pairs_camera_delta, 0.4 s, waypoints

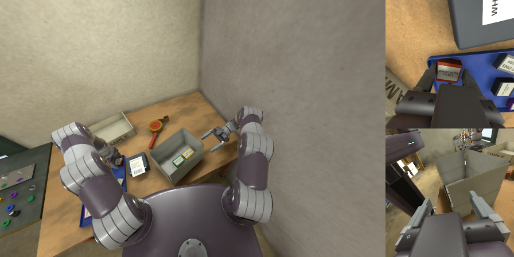R 90 95 804, -82 57 -8, -51 -66 55, 94. L -501 224 878, 1 60 80, 5 80 -60, 65. Base. Camera 868, 0 -60 -80

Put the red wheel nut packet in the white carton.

R: position x=+0 y=+0 z=+0 | L: position x=+0 y=+0 z=+0 rotation rx=+0.0 ry=+0.0 rz=+0.2 grip=-6 | base forward=+0 left=+0 turn_left=+0.0
